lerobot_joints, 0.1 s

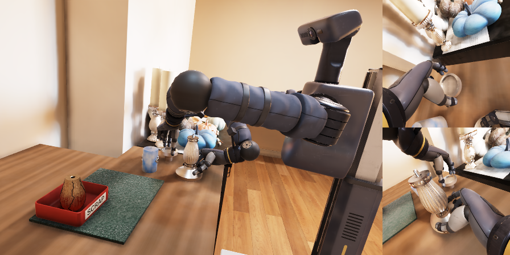R joints 83 -5 -119 116 -164 103 11, 428 124 28, 53 64 -56, 77 -63 0, 41, tips 18 8 125, 17 85 126, 6 44 67, -10 41 60, -22 40 54. L joints 100 35 -112 100 79 -38 26, 559 53 54, 0 0 -100, -68 73 0, 77, tips 15 -2 125, 24 -95 126, 6 -94 125, -10 -40 66, -21 -39 59. Torso joints 597. Camera 154 874 397, 35 -90 -26, -91 -39 11
{"right_j1.pos": 83.0, "right_j2.pos": -4.7, "right_j3.pos": -119.4, "right_j4.pos": 115.9, "right_j5.pos": -164.0, "right_j6.pos": 102.9, "right_j7.pos": 10.6, "right_grip.pos": 43, "right_thumb_x.pos": 17.9, "right_thumb_y.pos": 8.4, "right_thumb_z.pos": 124.8, "right_index_x.pos": 16.9, "right_index_y.pos": 84.6, "right_index_z.pos": 126.0, "right_middle_x.pos": 6.2, "right_middle_y.pos": 43.8, "right_middle_z.pos": 67.3, "right_ring_x.pos": -9.6, "right_ring_y.pos": 41.2, "right_ring_z.pos": 60.0, "right_little_x.pos": -21.7, "right_little_y.pos": 40.2, "right_little_z.pos": 54.4, "left_j1.pos": 99.8, "left_j2.pos": 34.5, "left_j3.pos": -111.8, "left_j4.pos": 100.4, "left_j5.pos": 79.2, "left_j6.pos": -38.1, "left_j7.pos": 26.2, "left_grip.pos": 81, "left_thumb_x.pos": 15.3, "left_thumb_y.pos": -1.9, "left_thumb_z.pos": 124.9, "left_index_x.pos": 23.9, "left_index_y.pos": -94.8, "left_index_z.pos": 125.7, "left_middle_x.pos": 6.4, "left_middle_y.pos": -93.5, "left_middle_z.pos": 125.1, "left_ring_x.pos": -9.6, "left_ring_y.pos": -40.5, "left_ring_z.pos": 65.5, "left_little_x.pos": -21.1, "left_little_y.pos": -39.1, "left_little_z.pos": 59.1, "t1.pos": 597.4}

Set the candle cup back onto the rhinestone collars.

{"right_j1.pos": 82.8, "right_j2.pos": -4.6, "right_j3.pos": -119.6, "right_j4.pos": 115.5, "right_j5.pos": -163.7, "right_j6.pos": 102.2, "right_j7.pos": 10.5, "right_grip.pos": 27, "right_thumb_x.pos": 13.8, "right_thumb_y.pos": 14.2, "right_thumb_z.pos": 124.4, "right_index_x.pos": 15.2, "right_index_y.pos": 78.3, "right_index_z.pos": 125.8, "right_middle_x.pos": 6.2, "right_middle_y.pos": 43.8, "right_middle_z.pos": 67.4, "right_ring_x.pos": -9.7, "right_ring_y.pos": 41.1, "right_ring_z.pos": 60.0, "right_little_x.pos": -21.5, "right_little_y.pos": 40.2, "right_little_z.pos": 54.5, "left_j1.pos": 99.1, "left_j2.pos": 34.2, "left_j3.pos": -112.6, "left_j4.pos": 99.8, "left_j5.pos": 78.3, "left_j6.pos": -36.9, "left_j7.pos": 26.6, "left_grip.pos": 76, "left_thumb_x.pos": 15.0, "left_thumb_y.pos": -5.9, "left_thumb_z.pos": 124.7, "left_index_x.pos": 23.9, "left_index_y.pos": -91.4, "left_index_z.pos": 125.7, "left_middle_x.pos": 6.5, "left_middle_y.pos": -89.9, "left_middle_z.pos": 125.1, "left_ring_x.pos": -10.6, "left_ring_y.pos": -40.4, "left_ring_z.pos": 65.9, "left_little_x.pos": -21.2, "left_little_y.pos": -39.0, "left_little_z.pos": 59.7, "t1.pos": 596.9}
